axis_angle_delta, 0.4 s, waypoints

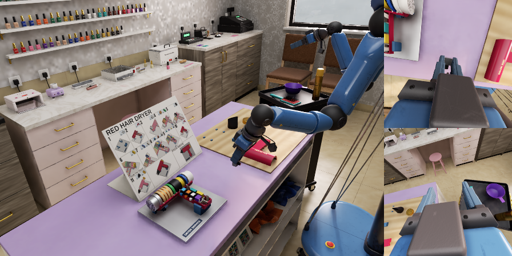R 553 -257 385, 88 -8 -47, -9 -100 0, 68. L 411 626 128, 41 0 -91, 0 -100 0, 19. Base. Camera -44 1421 730, 57 -68 -46, -78 -63 -4

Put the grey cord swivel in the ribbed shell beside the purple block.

right position: 0.0 0.0 0.0
left position: 0.0 0.0 0.1; gripper: 0.0
base: 0.0 9.3 -0.1
